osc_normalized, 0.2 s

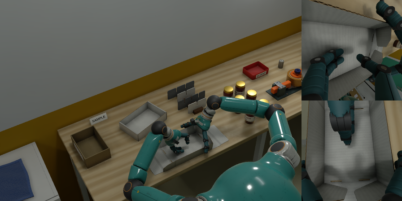R 521 -109 28, 4 48 -87, 100 -8 0, 126, tips 0 -102 125, 12 102 129, -12 102 129. L 518 -49 34, -3 -58 -82, -5 -81 58, 30, tips 0 20 146, 12 -28 149, -12 -27 149. Camera -514 709 1444, 66 -37 -65, -54 -84 -6

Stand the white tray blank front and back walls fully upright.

[0.000, 0.001, 0.000, 0.000, 0.000, 0.000, -1.00, 0.000, 0.000, 0.000, 0.000, 0.000, 0.000, 0.000, 0.000, 0.000, 0.036, 0.060, 0.156, -0.026, 0.015, -0.003, -0.37, 0.000, 0.071, 0.000, 0.000, -0.103, -0.030, 0.000, -0.104, -0.035]
